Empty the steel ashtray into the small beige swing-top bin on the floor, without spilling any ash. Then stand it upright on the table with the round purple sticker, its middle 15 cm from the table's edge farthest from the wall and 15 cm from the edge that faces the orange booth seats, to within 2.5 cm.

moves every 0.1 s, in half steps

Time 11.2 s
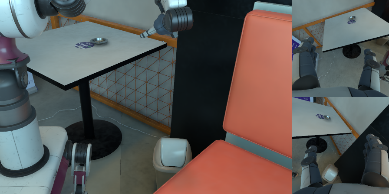C530 R513575514480534592584457534126t500425645i523574647m500574647r477574647e501491501 L262575566564538566560529425126t500576645i523426647m500426647r477426647e273490516

hold
Ri500503499r500503499
Ri500511495r500511495
Ri500517491r500517491
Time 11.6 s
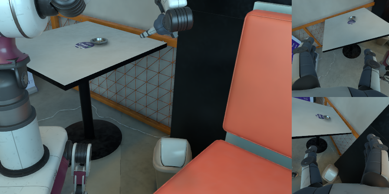C530 R513575514480534592584457534126t500425645i523577646m500574647r477577646e501491501 L262575566564538566560529425126t500576645i523426647m500426647r477426647e273490516

Ri500521487r500521487
Ri500517489r500517489
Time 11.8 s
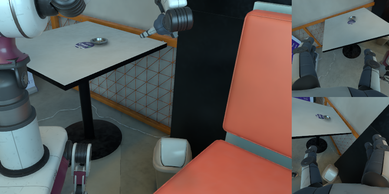C530 R513575514480534592584457534126t500425645i523589639m500574647r477589639e501491501 L262575566564538566560529425126t500576645i523426647m500426647r477426647e273490516

Ri500511492r500511492
Ri500507494r500507494
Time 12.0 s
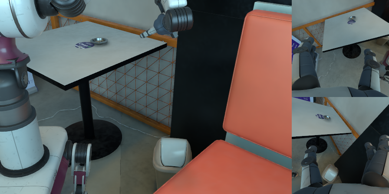C530 R513575514480534592584457534126t500424645i523598633m500574647r477598633e501491501 L262575566564538566560529425126t500576645i523426647m500426647r477426647e273490516

Ri500504496r500504496
Rt500501500m500499500
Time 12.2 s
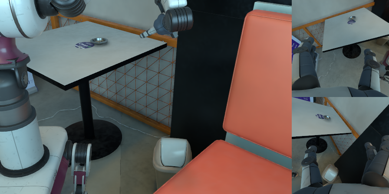C530 R513575514480534592584457534126t500424645i523601630m500574647r477601630e501491501 L262575566564538566560529425126t500576645i523426647m500426647r477426647e273490516

R494502515500498498500t500509500m500491500
R484506537499496496500t500512500m500488500
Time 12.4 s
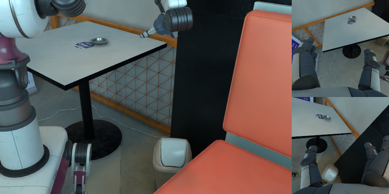C530 R513575514480534592584457534126t500425645i523602629m500573647r477602629e501491501 L262575566564538566560529425126t500576645i523426647m500426647r477426647e273490516

R474510561498492491500t500511500m500489500
R468512578497488489500t500509499m500490499
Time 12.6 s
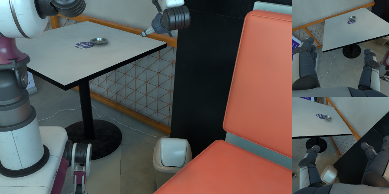C530 R510576522478535591581454537110t500435645i523602629m500562647r477602629e498490504 L262575566564538566560529425126t500576645i523426647m500426647r477426647e273490516

R465516588495486486500t500507499m500489499
R465520596494484482500t500506500m500489500
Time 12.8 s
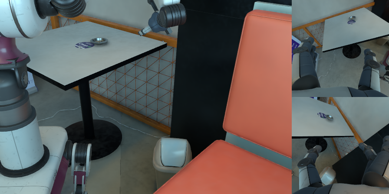C530 R508578529475536590578452541102t500438645i523602629m500558647r477602629e494488508 L262575566564538566560529425126t500576645i523426647m500426647r477426647e273490516

R464522598495482480500t500507500m500488500
R466522601495480480500t500507500m500487500
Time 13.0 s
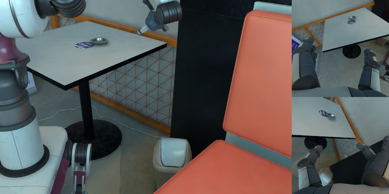C530 R503581542471541587570447548090t500442645i523602629m500549647r477602629e488487514 L262575566564538566560529425126t500576645i523426647m500426647r477426647e273490516

R466522599495478478500t500508500m500488500
R466524599495478478500t500509500m500488500
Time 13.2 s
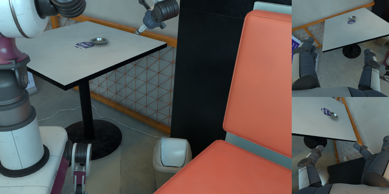C530 R499583552468545583562443554078t500446645i523602629m500541647r477602629e483487519 L262575566564538566560529425126t500576645i523426647m500426647r477426647e273490516

R466526601496476476500t500509500m500488500
R466526601496476476500t500509500m500488500
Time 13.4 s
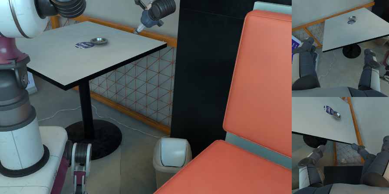C530 R496586563464549579552439561066t500451645i523602629m500535647r477602629e478488524 L262575566564538566560529425126t500576645i523426647m500426647r477426647e273490516

R464526598496474476500t500509500m500488500
R464526598496474476500t500509500m500488500
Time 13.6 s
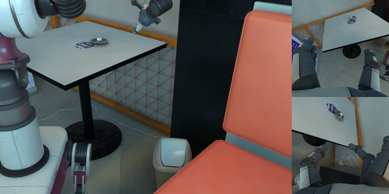C530 R492589574461554575540437566054t500456645i523602629m500528647r477602629e472491529 L262575566564538566560529425126t500576645i523426647m500426647r477426647e273490516

R463526598498474475500t500511500m500488500
R461526597498474475500t500511500m500495500
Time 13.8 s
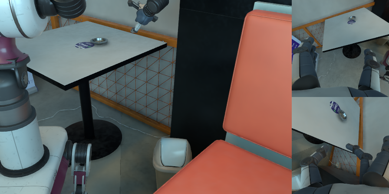C530 R488592584459558570528435570042t500461645i523602629m500521647r477602629e467493534 L262575566564538566560529425126t500576645i523426647m500426647r477426647e273490516

R459526597500472475500t500512500m500495500
R457526596502472476500t500513500
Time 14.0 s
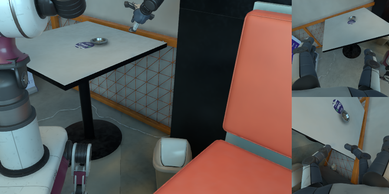C530 R484595594457562565514433573034t500467645i523602629m500518647r477602629e461497539 L262575566564538566560529425126t500576645i523426647m500426647r477426647e273490516

R455528596502472478500t500513500
R451526595502472478500t500507499
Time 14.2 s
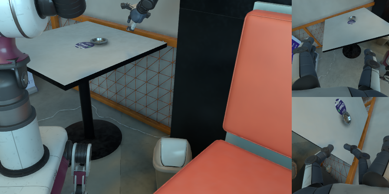C530 R479598604455566561501432574024t500474645i523602629m500516647r477602629e457502543 L262575566564538566560529425126t500576645i523426647m500426647r477426647e273490516

R449526592504472478500t500507498i500499501m500489496r500499501
R448524592505472479500t500505500i500501500m500500499r500501500
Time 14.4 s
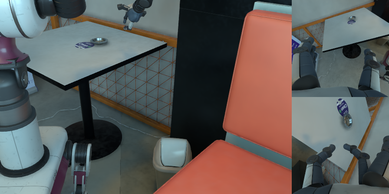C530 R473601614454569556488432573019t500478645i523602629m500514646r477602629e452508547 L262575566564538566560529425126t500576645i523426647m500426647r477426647e273490516

R444524589505474481500t500506498i500500501m500492497r500500501
R440524588507474481500t500512496i500496504m500486494r500496504
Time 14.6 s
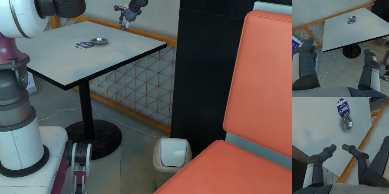C530 R467604624454571553476433570013t500481645i523603628m500512645r477603628e449514549 L262575566564538566560529425126t500576645i523426647m500426647r477426647e273490516

R437522585509474482500t500501500i500499501m500500501r500499501
R434520582508476484500m500509503
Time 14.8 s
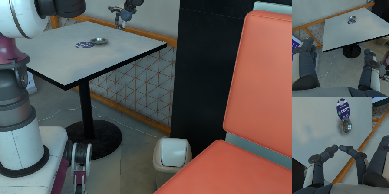C530 R461606633453573550465433565000t500486643i523601631m500504642r477601631e446521552 L262575566564538566560529425126t500576645i523426647m500426647r477426647e273490516

R433518576510480486500i500502498r500502498
R437516569509482488500
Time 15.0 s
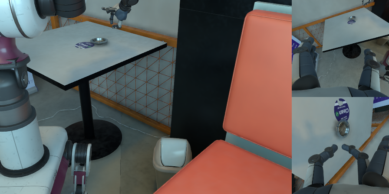C530 R453609641453574548456433560012t500483644i523602630m500513646r477602630e444528553 L262575566564538566560529425126t500576645i523426647m500426647r477426647e273490516

R446512556508484492500t500499501m500503501
R458508543508488494500
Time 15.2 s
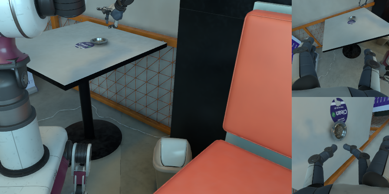C530 R447610648453575547450434556015t500482644i523602629m500515646r477602629e444535554 L262575566564538566560529425126t500576645i523426647m500426647r477426647e273490516

R475504527
R489502512502498499500
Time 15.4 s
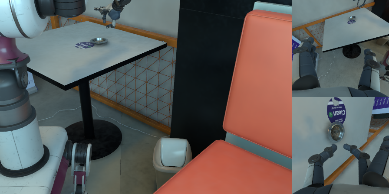C530 R444611651453575547448433553016t500482645i523603629m500516647r477603629e444538554 L262575566564538566560529425126t500576645i523426647m500426647r477426647e273490516

hold
hold
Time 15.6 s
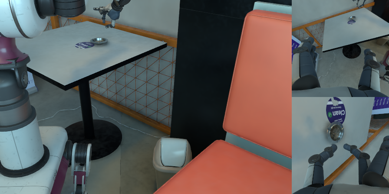C530 R444611651453575547448433553016t500482645i523603629m500516647r477603629e444539554 L262575566564538566560529425126t500576645i523426647m500426647r477426647e273490516

hold
R500508500 L500508500e504508509
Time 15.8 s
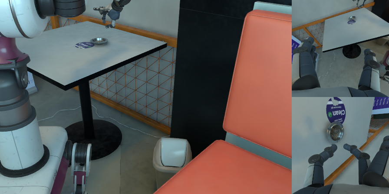C530 R444611651453574547448433553016t500482645i523603629m500516647r477603629e444539554 L262575566564538566560529425126t500576645i523426647m500426647r477426647e273490516

R500526500e489516510 L500522502498500500500e510526525
R500548500498500500500e481526518 L499540504e512544540
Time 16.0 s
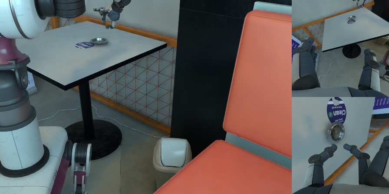C530 R444613651453574547448433553016t500482645i523603629m500516647r477603629e443541555 L262577566564539566560528425126t500576645i523426647m500426647r477426647e273493519

R500562502e479532524 L499554504498500500500e511556546
R500558502498500500500e479530526 L500556502e508556543
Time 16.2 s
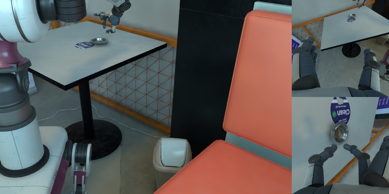C530 R444619651453575547448434554016t500482645i523603629m500516647r477603629e441544558 L262581566564539566560527425126t500576645i523426647m500426647r477426647e275499524

R500550500e479526526 L502548500500500500500e505552538
R500542500e479520526 L500540500500500500500e506546534
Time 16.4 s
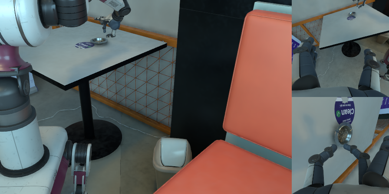C530 R444626651453575546447434554016t500482645i523603629m500516647r477603629e439547560 L262589567564540566560527425126t500576645i523426647m500426647r477426647e275504528

R500540500e479516526 L500540500e506546534
R500536500e479516526 L500538500e503546536
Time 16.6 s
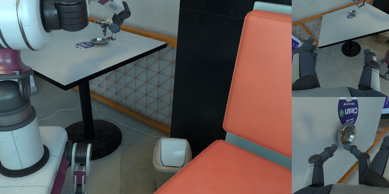C530 R444631651453575546448434554016t500482645i523603629m500516647r477603629e437549563 L262593567564540566560527425126t500576645i523426647m500426647r477426647e276509532

R500530500e479512526 L500534500e506544534
R500522502e479508526 L500528498e506542534
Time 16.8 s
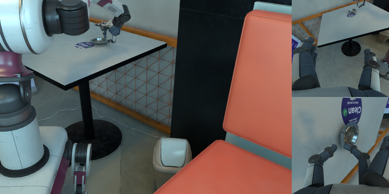C530 R444634651453575546447434554016t500482645i523603629m500516647r477603629e434551566 L262597567564540566560527425126t500576645i523426647m500426647r477426647e277514536

R500512500502500500500e477502525 L500520498502500499500e509540535
R500496502504500501500e484492514 L500504498504500499500e509524523
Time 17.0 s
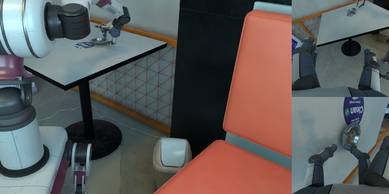C530 R444636651453575547448434554016t500482645i523603629m500516647r477603629e432551568 L262599566564539566560527425126t500576645i523426647m500426647r477426647e278518540

R500488502
R500488498 L501494496
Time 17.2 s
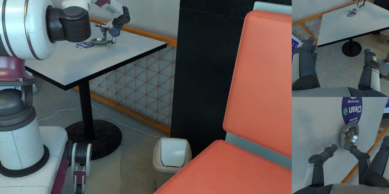C530 R444635652453574548448433553016t500482645i523603629m500516647r477603629e431549569 L262599567564538567561528426126t500576645i523426647m500426647r477426647e278519541

hold
hold
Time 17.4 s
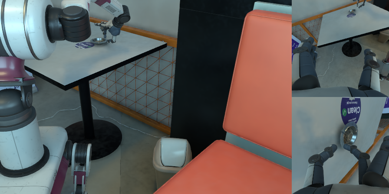C530 R444633651453574548448433552016t500482645i523603629m500516647r477603629e431549569 L262598566564538567560529426126t500576645i523426647m500426647r477426647e278519541

hold
R498502501
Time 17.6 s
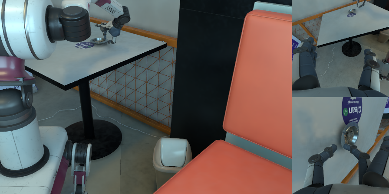C530 R444635651453574548448433553016t500482645i523603629m500516647r477603629e431549569 L262599566564538567560528425126t500576645i523426647m500426647r477426647e278519541

R495506503
R494512507498502500500
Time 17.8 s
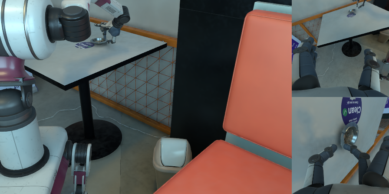C530 R443635651453574548448433553016t500482645i523603629m500516647r477603629e431550569 L262598566564538567560528426126t500576645i523426647m500426647r477426647e278519541

R494510507
R493508504500502500500
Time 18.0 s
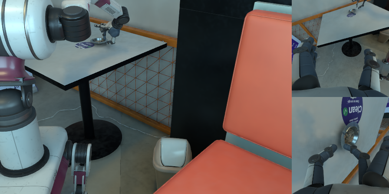C530 R443636652453575547448433554016t500482645i523603629m500516647r477603629e431551569 L262599566564538566560528425126t500576645i523426647m500426647r477426647e278519541

R493508504500502500500
R494510507500502500500
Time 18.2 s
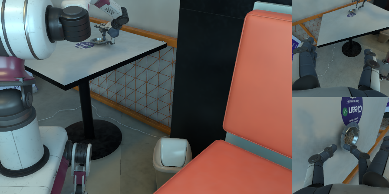C530 R442637653454575548449433554016t500482645i523603629m500516647r477603629e430552569 L262599566564538567560528426126t500576645i523426647m500426647r477426647e278519541

R494510507500502500500
R493510504500502500500
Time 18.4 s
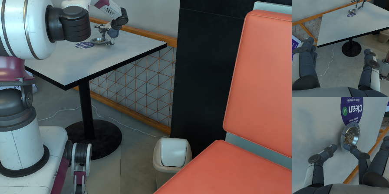C530 R441638653454575548449433554016t500482645i523603629m500516647r477603629e430552569 L262599566564538567560528425126t500576645i523426647m500426647r477426647e278519541

R493508504500502500500
R495508505
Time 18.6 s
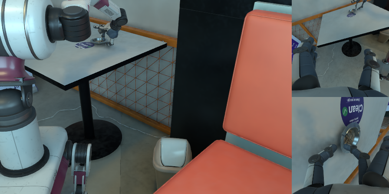C530 R441638654454575548449433555016t500482645i523603629m500516647r477603629e430553569 L262599566564538567560528425126t500576645i523426647m500426647r477426647e278519541

R495508505
R497508505
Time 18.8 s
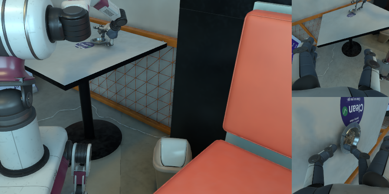C530 R440639654454575549450433555016t500482645i523603629m500516647r477603629e430554569 L262599566564538567560528425126t500576645i523426647m500426647r477426647e278519541

R497508503
R497508503
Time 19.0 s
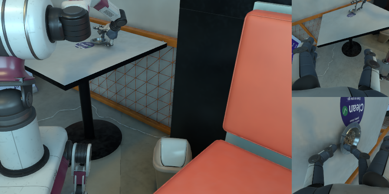C530 R440640655454575549449433555016t500482645i523603629m500516647r477603629e430555570 L262599566564538567560528425126t500576645i523426647m500426647r477426647e278519541

R495508503
R497510503
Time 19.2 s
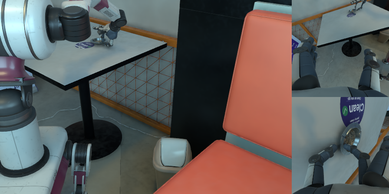C530 R439640655454575549449433555014t500484644i523603629m500516647r477603629e430555570 L262599566564538567560528425126t500576645i523426647m500426647r477426647e278519541

R500500500
Rt500497501
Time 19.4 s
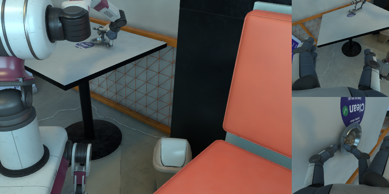C530 R439641655454575549449433555014t500485644i523603629m500516647r477603629e430555570 L262599566564538566560528425126t500576645i523426647m500426647r477426647e278519541

Rt500496501
hold
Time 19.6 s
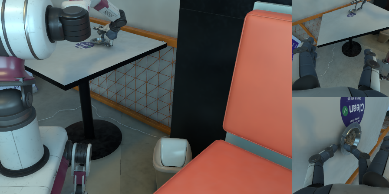C530 R439640655454575549449433555015t500483644i523603629m500516647r477603629e430555570 L262599566564538567560528425126t500576645i523426647m500426647r477426647e278519541

hold
Rt500497501
hold
R497500503
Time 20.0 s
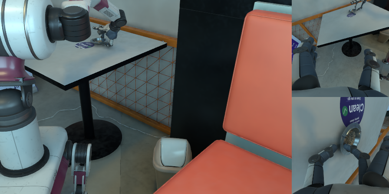C530 R439640655454574549450433555016t500483644i523603629m500516647r477603629e430555570 L262599566564538567560528425126t500576645i523426647m500426647r477426647e278519541

R492498508
R491498510t500497501
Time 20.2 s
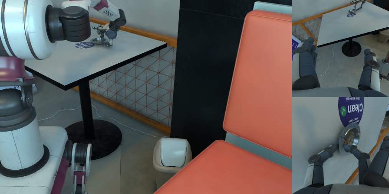C530 R439640656454575549450433555016t500482645i523603629m500516647r477603629e430555570 L262599566564538567560528425126t500576645i523426647m500426647r477426647e278519541

R494500507t500503501m500496500
R497502503t500505500m500495500
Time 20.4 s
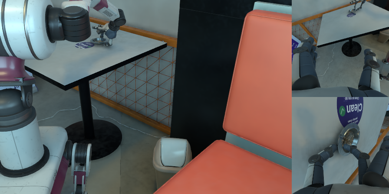C530 R438640657454575548449433555014t500483645i523603629m500515647r477603629e430556570 L262599566564538567560528425126t500576645i523426647m500426647r477426647e278519541

R498504501t500505500m500495500
R500504500t500506500m500495500
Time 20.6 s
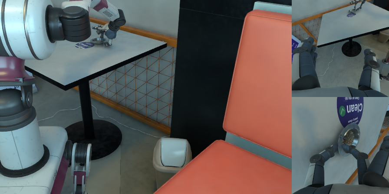C530 R438640657454575549449433555010t500485645i523603629m500513647r477603629e430556570 L262599566564538567560528425126t500576645i523426647m500426647r477426647e278519541

Rt500501499m500498499
Rt500504498i500498502m500492497r500498502
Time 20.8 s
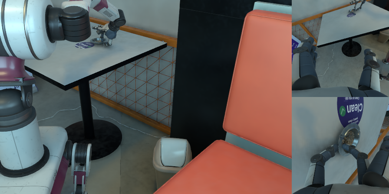C530 R438640657454574549450433555009t500486646i523603629m500513647r477603629e430556570 L262599566564538567560528426126t500576645i523426647m500426647r477426647e278519541

Rt500505497i500495505m500490495r500495505
Rt500506498i500494505m500490496r500494505 L500500500
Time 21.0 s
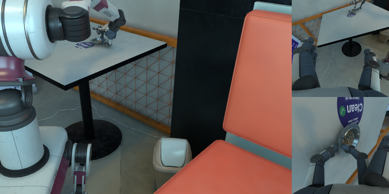C530 R438640657454574549450433555006t500487645i523600631m500510646r477600631e430556570 L262599566564538566560528425126t500576645i523426647m500426647r477426647e278519541

Rt500506498
Rt500507498i500497502m500491497r500497502
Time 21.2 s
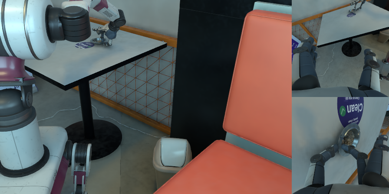C530 R438640657454574549450433555005t500487645i523594636m500510646r477594636e430556570 L262599566564538567560528425126t500576645i523426647m500426647r477426647e278519541

Rt500507497i500499501m500490496r500499501
Rt500508497m500488496
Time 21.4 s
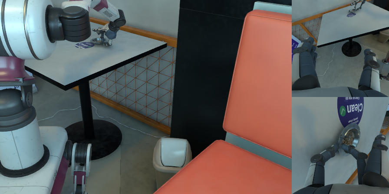C530 R438640657454574549450433555005t500487645i523592638m500510646r477592638e430556570 L262599566564538567560528425126t500576645i523426647m500426647r477426647e278519541

R500500500t500509496i500500499m500487494r500500499
R500494500505502503500i500499501m500486494r500499501
